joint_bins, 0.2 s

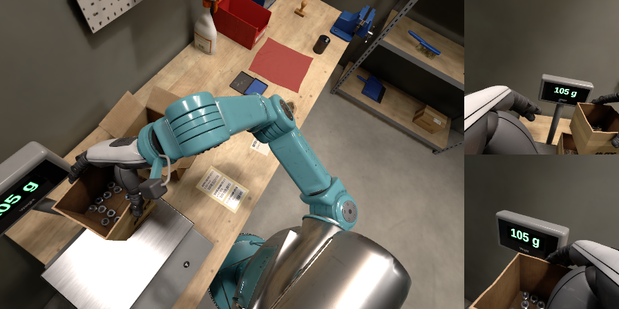R joints 123 15 -58 81 83 -86 77, 523 40 1276, -5 57 -82, 100 9 0, 96, tips 15 -12 122, 22 110 122, 4 105 126. L joints 139 57 -51 106 104 -101 100, 388 211 1355, 22 -72 -66, -94 -34 7, 96, tips 15 12 123, 21 -106 124, 4 -106 125. Torso joints 225. Camera 348 25 1678, 9 -40 -91, -84 -53 15

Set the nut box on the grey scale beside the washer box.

132 105 123 115 122 134 134 238 128 128 128 128 128 128 128 128 128 129 128 128 128 128 128 128 255 128 128 128 128 128 128 128 128 128 128
